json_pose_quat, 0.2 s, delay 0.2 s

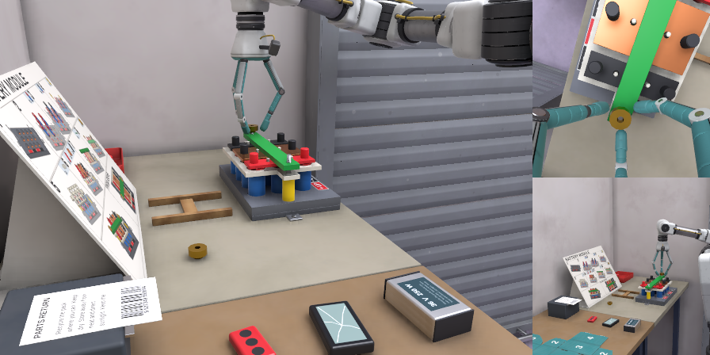R 414 -549 113, 0 0 -100, 98 -22 0, 36, tips 0 -24 199, 22 12 199, -21 12 199. Base. Camera 709 389 320, -31 -90 -31, -94 33 -1
{"arm": {"position": [0.414, -0.549, 0.113], "rotation": [0.002, 0.780, 0.625, 0.001], "gripper": 0.036, "thumb": [0.000, -0.024, 0.199], "index": [0.022, 0.012, 0.199], "middle": [-0.021, 0.012, 0.199]}, "base": [0.000, 0.000, 0.000]}

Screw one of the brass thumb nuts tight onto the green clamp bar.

{"arm": {"position": [0.414, -0.549, 0.112], "rotation": [0.002, 0.363, 0.932, -0.001], "thumb": [0.000, -0.023, 0.199], "middle": [-0.022, 0.013, 0.199]}}
